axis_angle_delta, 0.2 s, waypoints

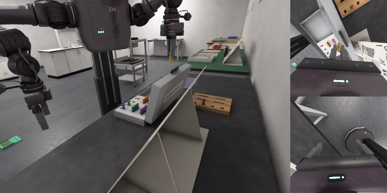R 347 -364 93, 0 0 -100, -100 0 0, 110. L 436 179 288, 0 1 -100, 99 -10 0, 12. Base. Camera 959 -244 388, -80 43 -42, 49 87 -5

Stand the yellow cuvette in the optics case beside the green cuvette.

right position: 0.0 0.0 0.0
left position: -2.8 -3.2 -1.9; rotation: -0.02 0.01 1.00 8.9; gripper: 0.0
base: 0.0 0.0 0.0
